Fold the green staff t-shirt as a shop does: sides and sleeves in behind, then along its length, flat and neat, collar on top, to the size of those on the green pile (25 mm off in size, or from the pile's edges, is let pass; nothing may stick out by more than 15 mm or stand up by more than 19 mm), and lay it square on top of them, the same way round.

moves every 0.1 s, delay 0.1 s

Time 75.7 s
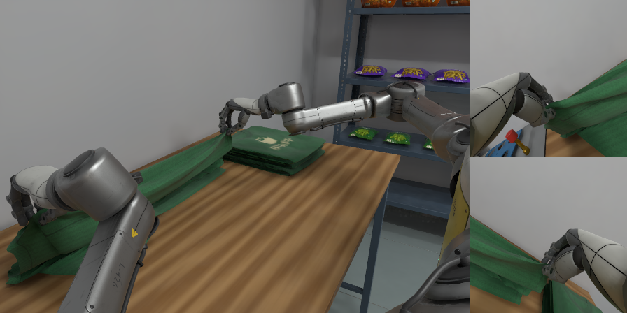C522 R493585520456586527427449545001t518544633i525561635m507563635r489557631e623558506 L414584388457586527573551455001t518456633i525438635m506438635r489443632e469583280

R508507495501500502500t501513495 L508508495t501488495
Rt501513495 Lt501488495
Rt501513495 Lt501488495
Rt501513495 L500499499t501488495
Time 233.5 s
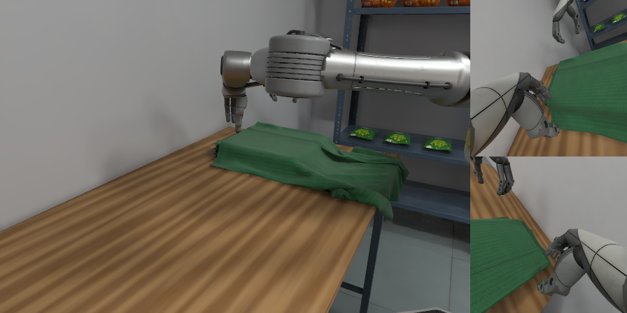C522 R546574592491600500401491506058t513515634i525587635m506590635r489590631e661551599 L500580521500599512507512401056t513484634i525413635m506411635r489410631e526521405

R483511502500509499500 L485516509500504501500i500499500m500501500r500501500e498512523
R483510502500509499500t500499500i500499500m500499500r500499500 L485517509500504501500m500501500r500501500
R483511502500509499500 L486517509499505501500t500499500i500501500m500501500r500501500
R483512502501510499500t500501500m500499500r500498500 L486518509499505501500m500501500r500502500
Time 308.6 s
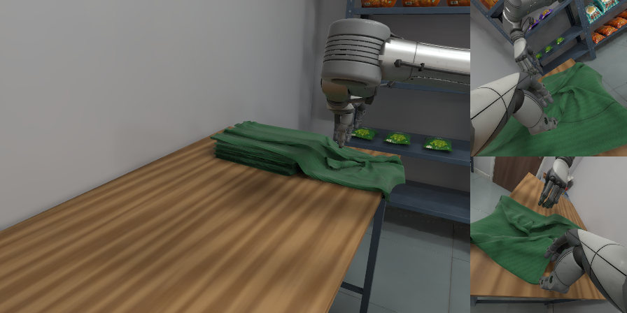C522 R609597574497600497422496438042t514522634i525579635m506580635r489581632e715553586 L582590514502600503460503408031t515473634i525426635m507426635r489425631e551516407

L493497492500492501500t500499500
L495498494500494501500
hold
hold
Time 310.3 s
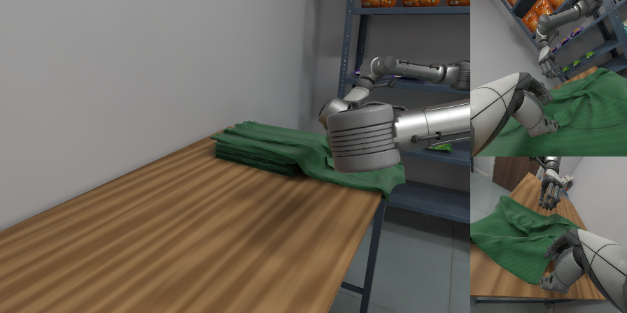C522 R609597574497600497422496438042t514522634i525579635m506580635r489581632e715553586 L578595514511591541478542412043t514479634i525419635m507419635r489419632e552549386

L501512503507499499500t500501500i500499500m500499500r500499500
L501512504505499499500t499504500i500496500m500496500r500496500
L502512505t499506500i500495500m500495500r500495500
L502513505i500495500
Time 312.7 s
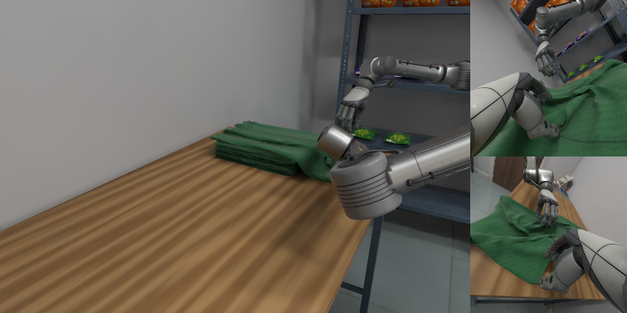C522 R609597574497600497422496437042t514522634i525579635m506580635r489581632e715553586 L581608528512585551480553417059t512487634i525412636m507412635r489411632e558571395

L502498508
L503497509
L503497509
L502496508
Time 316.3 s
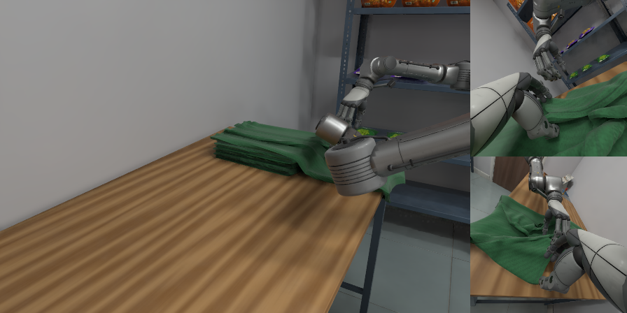C522 R609597574497600497422496437042t514522634i525579635m506580635r489581632e715553586 L584607550512585551480553417059t512487634i525412636m507412635r489411632e561571417

L501492496498500501500t500499500i500501500m500501500
L500487495496500501500
L500484493495500501500t500498500r500501500
L500483491493500501500t500499500i500501500e488466503
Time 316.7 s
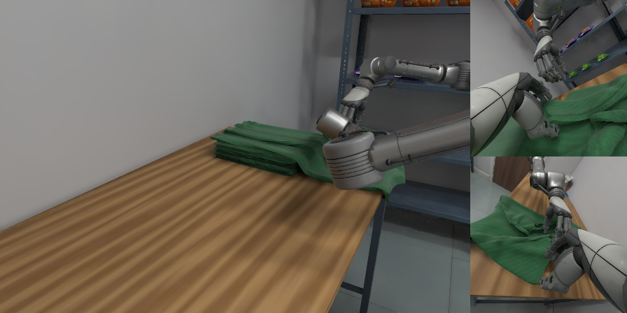C522 R609597574497600497422496437042t514522634i525579635m506580635r489581632e715553586 L584603549511587548480550415057t513486634i525412636m507412636r489411632e559568417

L500484489492500502500t500499500i500502500m500501500r500502500e488462503
L499488488492500502500t500496500i500502500m500502500
L500492487492501502500t500499500
L499495486492500502500t500497500i500502500r500501500
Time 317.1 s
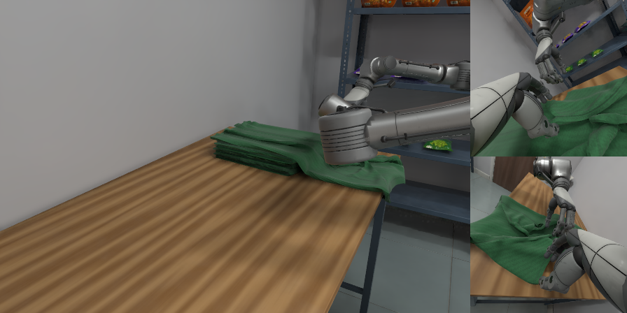C522 R609597574497600497422496437042t514522634i525579635m506580635r489581632e715553586 L584598545509592539479540411053t513484634i525414636m507414636r489413632e555556417

L499496485492500502500t500500499i500501500r500502500
L498497483492500502500t500499500m500501500
L498497482492500502500
L498498482492500501500i500501500m500501500
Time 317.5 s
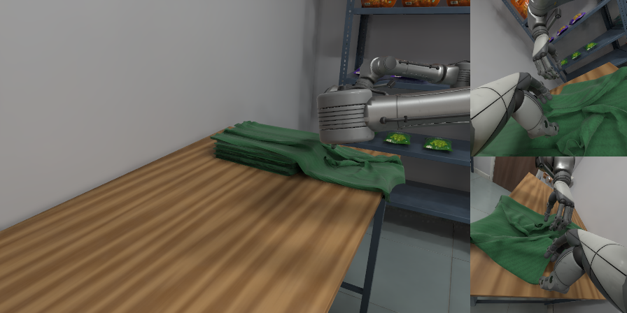C522 R609597574497600497422496437042t514522634i525579635m506580635r489581632e715553586 L583597538506596528478529407051t513483634i525415636m507415636r489415632e553545416

L499498481491500501500t500499500m500502500r500501500
L498497480491500502500t500496500i500503500
L498498478491501502500t500499500i500501500r500501500
L497499479492501502500
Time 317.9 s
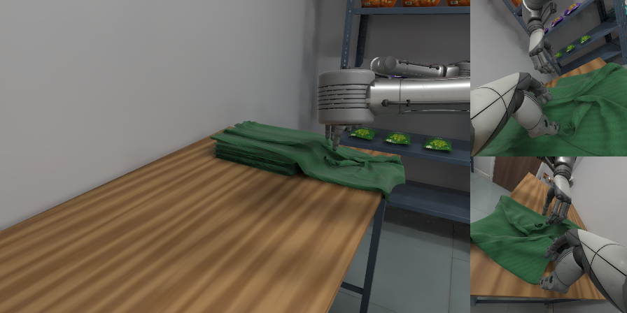C522 R609597574497600497422496437042t514522634i525579635m506580635r489581632e715553586 L582597530504599516478517404047t513481634i525417636m507417635r489416632e551536414

L497499481494500502500
L499498486495500501500
L499499489496500500500
L500499494
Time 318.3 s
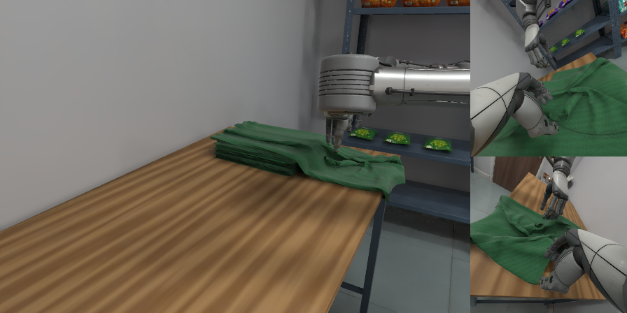C522 R609597574497600497422496437042t514522634i525579635m506580635r489581632e715553586 L581597523502600508477508403048t513481634i525417636m507417635r489416632e551530411

hold
hold
hold
L500501498502500500500t500498500i500502500m500501500r500502500
L500503498503500500500t500493499i500504499m500502499r500503500
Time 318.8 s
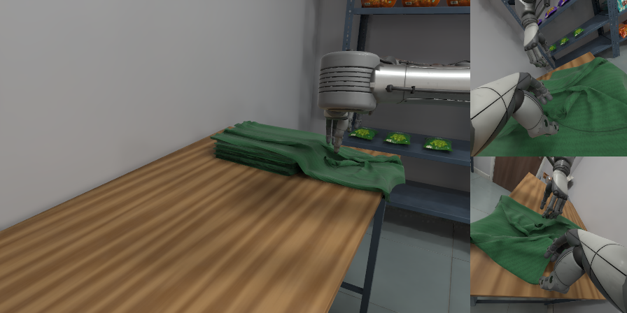C522 R609597574497600497422496437042t514522634i525579635m506580635r489581632e715553586 L581597522502600507477507403048t513481634i525417636m507417635r489416632e551529411

L500506497505500499500t500498500i500503500m500503500
L500507497507500498500t500496500i500503500m500502500r500503500
L500509496509500498500t500501500i500500501
L501511496509500498500t500498500i500503500m500503500r500503500
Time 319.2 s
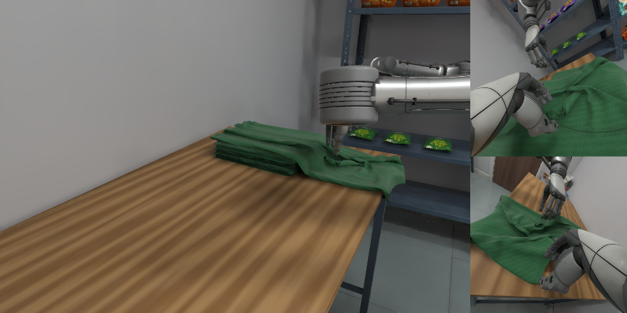C522 R609597574497600497422496437042t514522634i525579635m506580635r489581632e715553586 L581599522504599515477516404040t514477634i525421635m507420635r489420632e550534407

L501512497508500498500t500497500m500502500
L500511498507500498500t500499500m500501500r500502500
L500512498505500499500i500501500
L501512498504500499500t500495499i500504499m500502499r500501500
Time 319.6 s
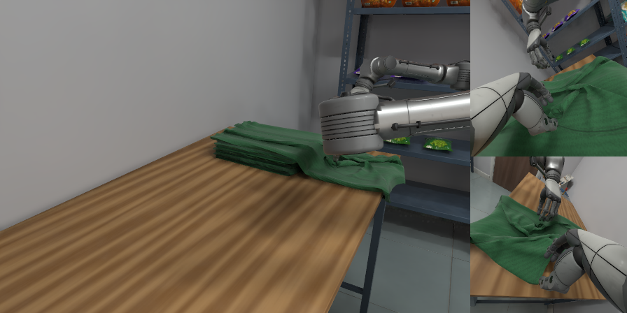C522 R609597574497600497422496438042t514522634i525579635m506580635r489581632e715553586 L581604522506597525478526406036t514475634i525423635m507422635r489422632e551545402

L501511499503500499500t500499500i500501500m500501500
L501511500503500500500t500498500i500501500
L501510500502500500500t500493499i500504500m500502500
L501508500t500501500i500499500m500501500
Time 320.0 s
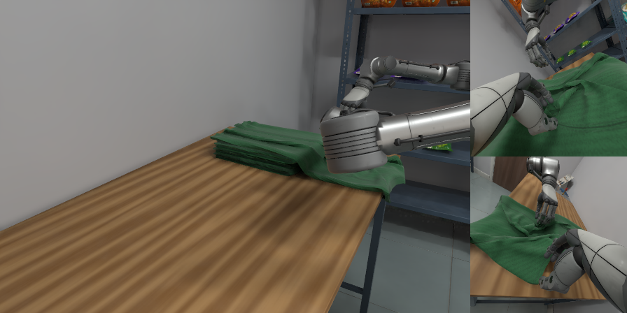C522 R609597574497600497422496438042t514522634i525579635m506580635r489581632e715553586 L581609522507595529478530407033t515473634i525425635m507423635r489423632e552553400

L500505501
L500504501501500500500t499505501
hold
hold
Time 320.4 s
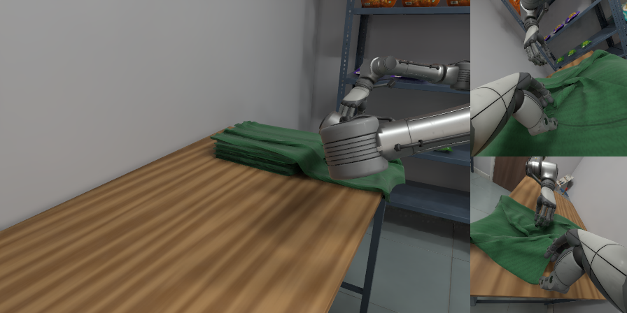C522 R609597574497600497422496437042t514522634i525579635m506580635r489581632e715553586 L581612523507595530478531408034t514474634i525424635m507424635r489423632e553556400

L501499498
hold
hold
L501499500t500498500i500501500m500501500r500502500
L501499501t500496499m500501500r500505500
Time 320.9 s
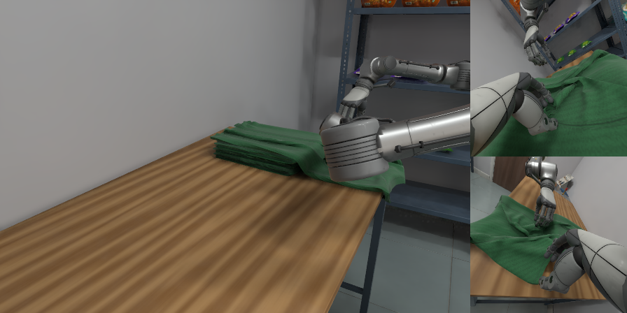C522 R609597574497600497422496437042t514522634i525579635m506580635r489581632e715553586 L581612523507595530478531408034t514475634i525424635m507424635r489423632e553556399

L501499502t501492499i500503500m500502500r500505500
L501499502t500497500i500502500m500502500r500502500
L501499501t500498500i500504500m500504500r500502500
L501499501t500501500i500501500m500501500r500503500
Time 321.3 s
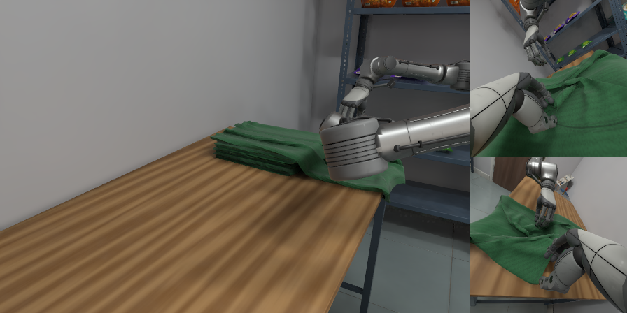C522 R609597574497600497422496437042t514522634i525579635m506580635r489581632e715553586 L581612524507595530478531408026t515469634i525427635m507426635r489428632e553557401

Lt500495499i500503500m500501500r500504500
L501499501t500499500m500502500
L501499501t500498501i500504500m500504500r500503500
Lt500499501i500504500m500504500r500503500
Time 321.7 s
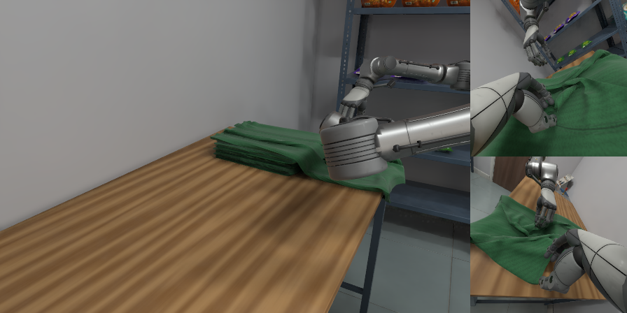C522 R609597574497600497422496437042t514522634i525579635m506580635r489581632e715553586 L581612524507595530478531408021t516467633i525430635m507428635r489432632e553557401

L501499500t500497500i500505500m500505500r500503500
L501498501t501495500i500505500m500505500r500503500
Li500504500m500505500r500503500
L501498500t500498500i500501500m500501500r500504500
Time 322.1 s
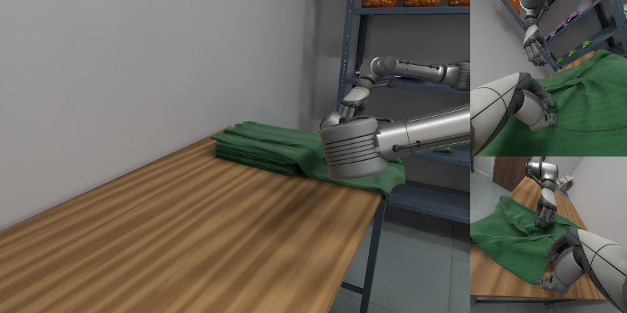C522 R609597574497600497422496437042t514522634i525579635m506580635r489581632e715553586 L581612525507595530478531408013t516464634i525435635m507434635r489435632e553557402

L501499500t500493498i499504499m500502499r500505500
L501498500t500498500i500503500m500503500r500503500
L501498500t500497500i500504500m500504500r500505500
L501498500t500499501i501503501m500504501r500506500
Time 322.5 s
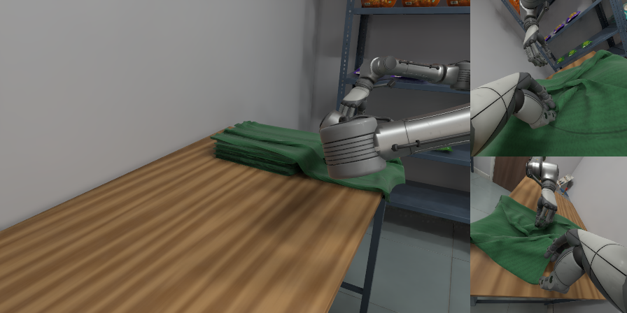C522 R609597574497600497422496437042t514522634i525579635m506580635r489581632e715553586 L582612526507595530478531408004t517459633i524439635m507438635r489440632e553557403

Lt500497500i500505500m500504500r500506500
Lt501496500i500506500m500505500r500505499
Lt501496500i500506499m500505500
L501499499t501496500i500505499m500505500
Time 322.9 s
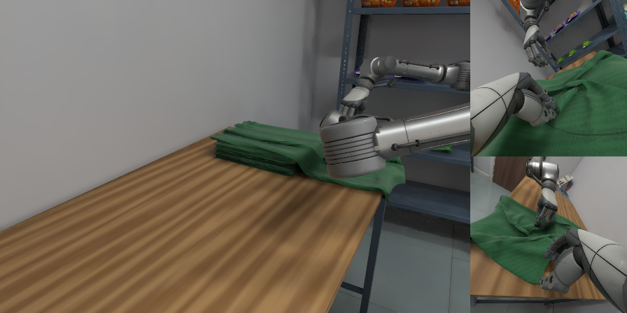C522 R609597574497600497422496437042t514522634i525579635m506580635r489581632e715553586 L582611526507595530478531408000t517457634i525444636m507443635r489447632e553556403

Lt501495500m500505500
Lt501494500
Lt501494498i499504498m500502499
Lt501489496i498507497m499504498
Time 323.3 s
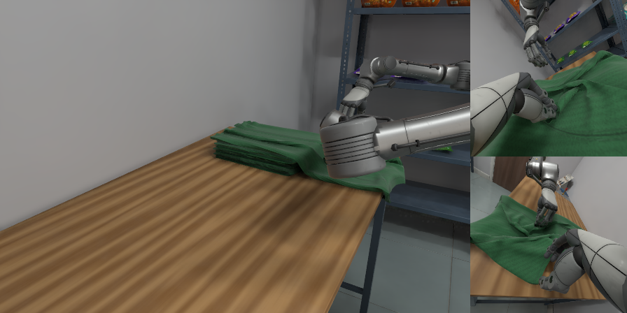C522 R609597574497600497422496437042t514522634i525579635m506580635r489581632e715553586 L582611526507595530478531408000t517456636i526446636m507447636r489448631e553557403

Lt502484494i497509497m499505497
Lt502483494
Lt502484495
Lt502485495m500504498
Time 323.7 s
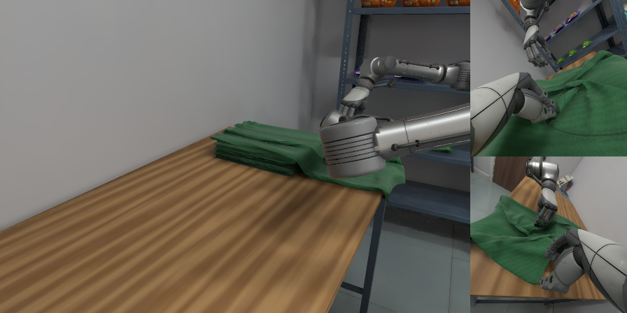C522 R609597574497600497422496437042t514522634i525579635m506580635r489581632e715553586 L582611526507595530478531408000t518455635i526447635m506448635r489448631e553557403

Lt502485495
Lt502486495
L500498499498500500500t501487496i498508497m500503498r500499500e498489507
L500496500494500501500t500494498i499502499m500499499r500496501e496477514
L501494501489500503500t500499499i499499500m500497500
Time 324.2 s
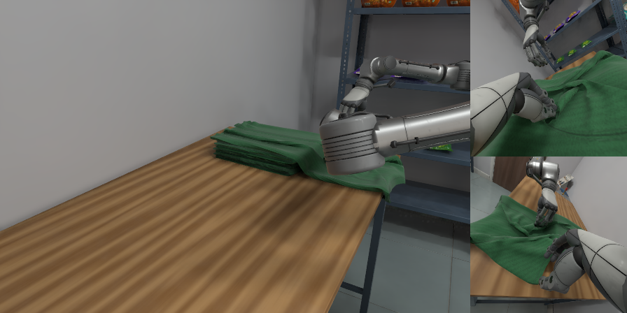C522 R609597574497600497422496438042t514522634i525579635m506580635r489581632e715553586 L582611526507596528478529407000t518454635i526446636m507448636r489448631e553555404

L502492502486500504500t499504499i499495500m500493500r500493500
L502492501485500504500t500501500i499499500m500497500r500498500
L501492500487500503500t499504500i500496500m500496500r500496500
L501495500491500502500t499506500i500494500m500494500r500494500
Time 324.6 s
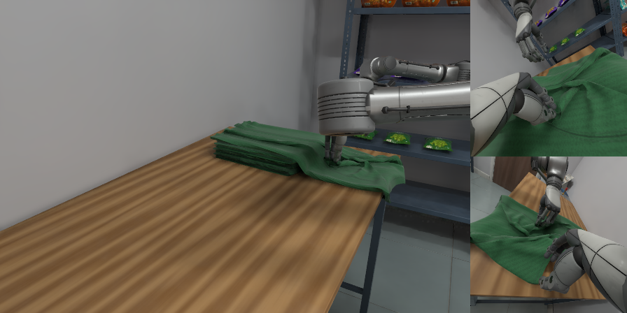C522 R609597574497600497422496438042t514522634i525579635m506580635r489581632e715553586 L582609526502600509477510403000t517457635i525443636m507442635r489442632e552541413

L502500499t499506500i500493500m500493500r500493500
L502506498i500495500
L501512498t500502500
L501515499500500500500
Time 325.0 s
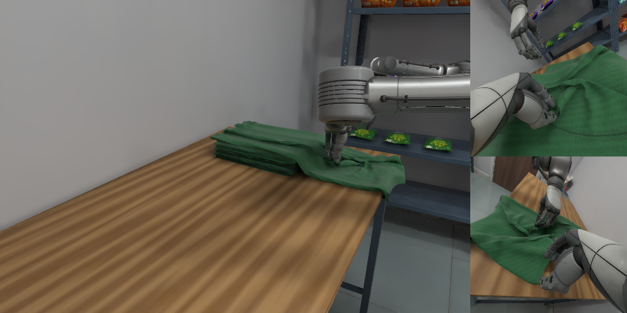C522 R609597574497600497422496437042t514522634i525579635m506580635r489581632e715553586 L582610526501600504477504403011t516463635i525436636m507435635r489435632e552536418

L501514499
L500509499
hold
L501501498
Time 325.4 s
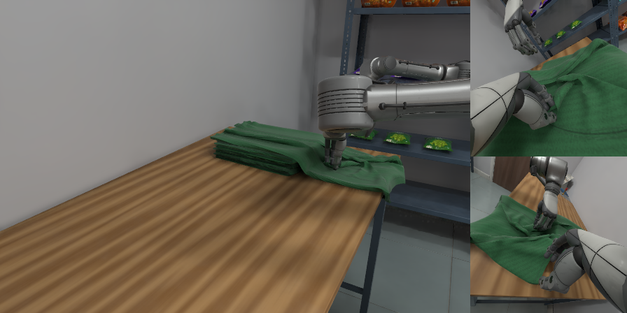C522 R609597574497600497422496438042t514522634i525579635m506580635r489581632e715553586 L582615526501600504477504403012t516463635i525435636m507435635r489435632e552540418

hold
hold
L500500499
L500498499
L500494499i500500499
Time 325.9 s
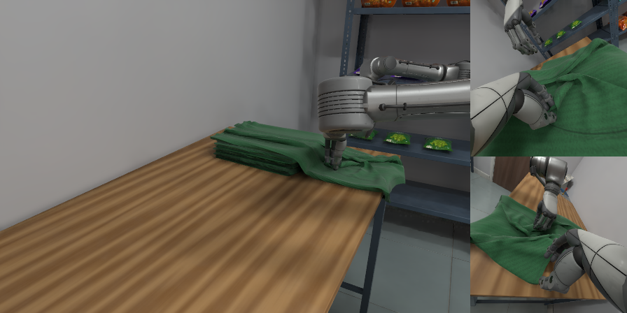C522 R609597574497600497422496438042t514522634i525579635m506580635r489581632e715553586 L582615526501600504477504403012t516463635i525435636m507435635r489435632e553541418

L500490499
L501485499
L501484498
L501486499i500500501e500487504
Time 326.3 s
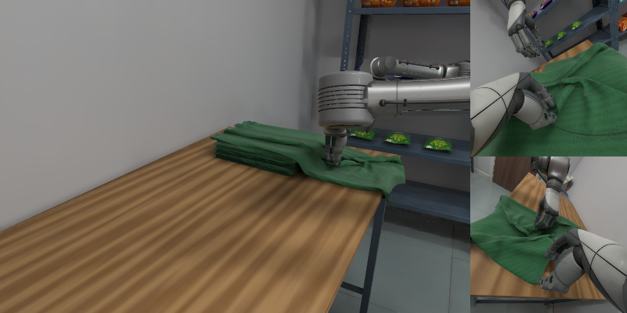C522 R609597574497600497422496437042t514522634i525579635m506580635r489581632e715553586 L582611526501600504477504403012t516463635i525435635m507435635r489435632e552538418

L504490499
L510495499
L517498499
L523499499
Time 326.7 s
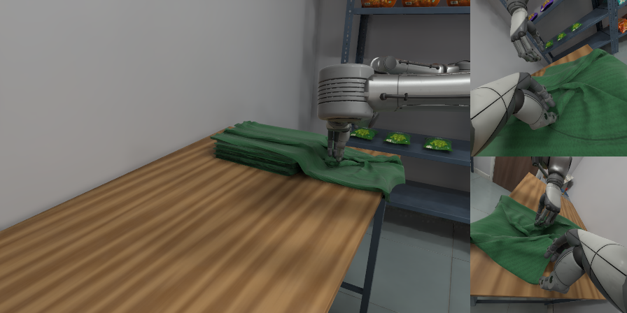C522 R609597574497600497422496438042t514522634i525579635m506580635r489581632e715553586 L585608526501600504477504403012t516463635i525435636m507435635r489435632e552535418

L524500499
L521500498
L514501498
L507505499
